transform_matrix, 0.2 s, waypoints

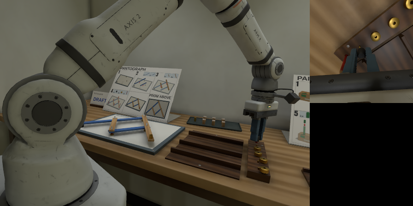R 626 -176 834, 0 0 -100, -97 24 0, 17. Camera -25 -360 1038, 68 71 -18, 73 -68 5
matrix: -0.239 -0.971 -0.003 0.626 -0.971 0.239 -0.004 -0.176 0.005 0.002 -1.000 0.834; gripper: 0.017

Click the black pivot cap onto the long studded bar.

matrix: -0.073 -0.997 -0.003 0.604 -0.997 0.073 -0.005 -0.145 0.005 0.003 -1.000 0.858; gripper: 0.000
